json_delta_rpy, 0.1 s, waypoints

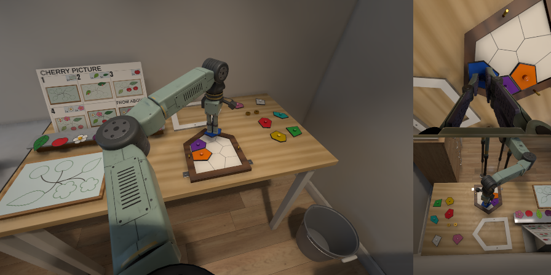R 766 -270 69, 1 -1 -100, -79 62 -1, 13. Base. Camera 234 -30 529, 70 -27 -66, -36 -93 0

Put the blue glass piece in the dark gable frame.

{"arm": {"position": {"x": 1.4, "y": 12.7, "z": -24.5}, "rotation": {"roll": 0.2, "pitch": 0.0, "yaw": -4.8}, "grip": 0.06}}
